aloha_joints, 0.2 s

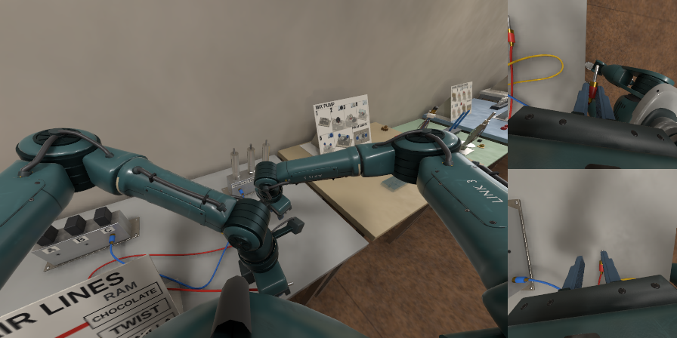R joints 88 23 -110 98 -107 81 -44, 464 -116 92, 16 -23 -96, -84 -54 -1, 31. L joints 92 10 -105 123 86 -60 35, 234 -63 148, -14 -25 -96, -96 -20 19, 14. Torso joints 498. Base. Camera 114 -7 577, 77 -7 -63, -9 -100 0
[1.599, 0.180, -1.828, 2.141, 1.493, -1.054, 0.612, 0.13, 1.544, 0.407, -1.925, 1.708, -1.864, 1.409, -0.765, 0.28, 0.498, 0.000, 0.000, 0.000]

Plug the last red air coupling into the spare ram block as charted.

[1.610, 0.180, -1.804, 2.174, 1.532, -1.073, 0.630, 0.00, 1.495, 0.341, -1.905, 1.696, -1.845, 1.445, -0.540, 0.28, 0.498, 0.000, 0.000, 0.000]
